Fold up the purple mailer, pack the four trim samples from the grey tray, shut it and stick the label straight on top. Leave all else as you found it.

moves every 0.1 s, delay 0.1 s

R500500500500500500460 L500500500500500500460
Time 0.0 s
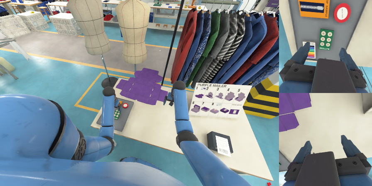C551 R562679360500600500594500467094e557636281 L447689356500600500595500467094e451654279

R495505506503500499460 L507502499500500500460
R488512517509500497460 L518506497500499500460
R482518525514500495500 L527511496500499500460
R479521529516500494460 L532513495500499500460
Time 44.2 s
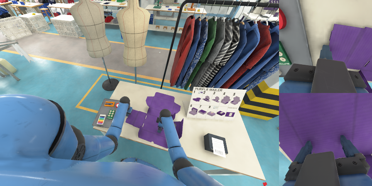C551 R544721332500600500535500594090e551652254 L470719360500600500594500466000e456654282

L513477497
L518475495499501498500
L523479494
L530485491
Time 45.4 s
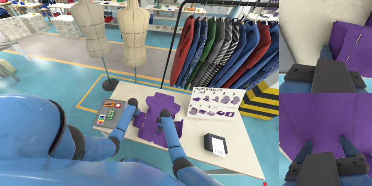C551 R544721332500600500535500594090e551652254 L486721354502600499594498465000e459654280

hold
L501501502
hold
hold
L502501500500499500500
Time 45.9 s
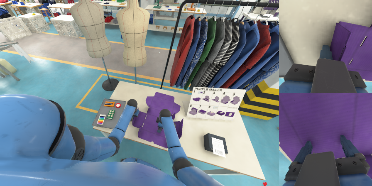C551 R544721332500600500535500594090e551652254 L486722354502600500594498465000e459654280

L504501497
L505500497
L505498499
L506489499
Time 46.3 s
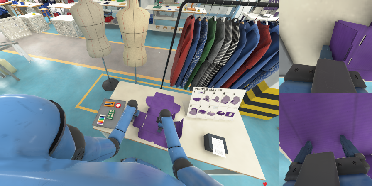C551 R544721332500600500535500594090e551652254 L487721353502600500594499466000e459655279

L508479498499500500500
L515473496
L523472493
L531476490
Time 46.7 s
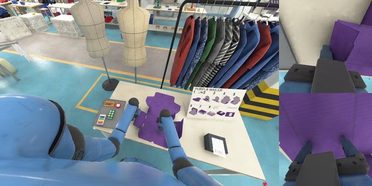C551 R544721332500600500535500594090e551652254 L490711352501600500594500467000e460655278

L536483489
L538494488
L535500490
L521502495
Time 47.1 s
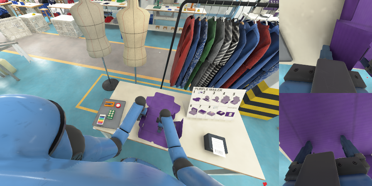C551 R544721332500600500535500594090e551652254 L504704347501600500594499466000e463654279

L507501500
hold
hold
L489502507
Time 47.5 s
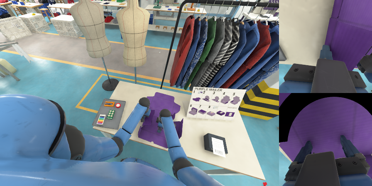C551 R544721332500600500535500594090e551652254 L508704345501600500594499467000e464654279

L477504511
L469505514
L465505515
L467503514
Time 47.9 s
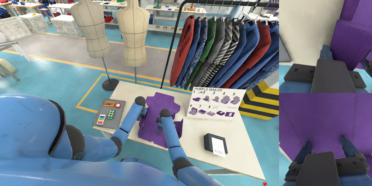C551 R544721332500600500535500594090e551652254 L497705350502600500594498466000e460654279

L471501509
L478500492
L484499474
L486498463
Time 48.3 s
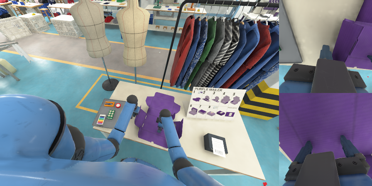C551 R544721332500600500535500594090e551652254 L485705348502600499594498466000e456656272

L485498458
L488500456499500501500
L493503456498500501500
L502507456497500502500
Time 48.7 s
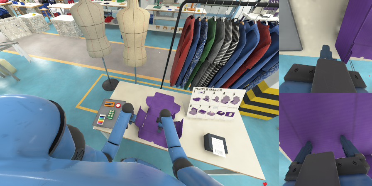C551 R544721333500600500535500594090e551652254 L479704329501600500594499466000e449656254

L511510457496500502500
L519513460496500502500
L524516465496500502500
L528516479
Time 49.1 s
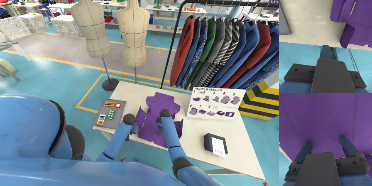C551 R544721333500600500535500594090e551652254 L485709310498600495594501466000e442655246

L529514492
L519508500
L507503502
hold
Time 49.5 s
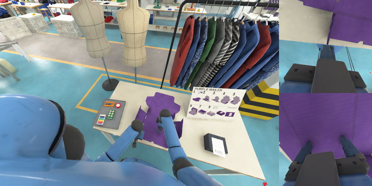C551 R544721332500600500535500594090e551652254 L493713305497600494594501466000e442655250

hold
hold
hold
L501501504
L501502505
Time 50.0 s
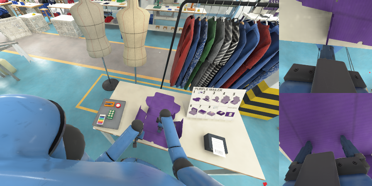C551 R544721332500600500535500594090e551652254 L494713305498600494594500466000e442655250

hold
L501501503
hold
hold
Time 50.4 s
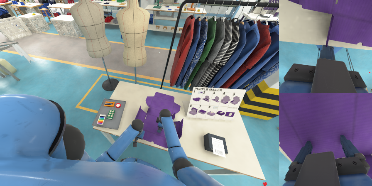C551 R544721332500600500535500594090e551652254 L494713306498600494594500466000e443656250

L502495509
L505488517
L507482521
L509479525
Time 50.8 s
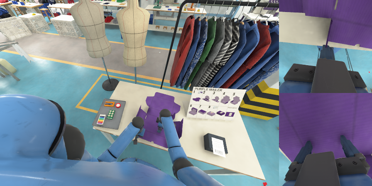C551 R544721333500600500535500594090e551652255 L495708311497600493594500466000e446656254

L511480531
L513484536
L515493539
L515501540
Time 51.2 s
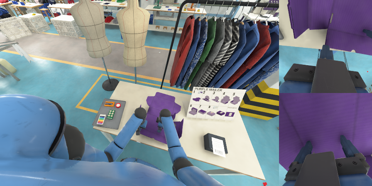C551 R544721333500600500535500594090e551652255 L500701324498600493594500467000e455657265

L514510536
L511515529
L506512517
hold
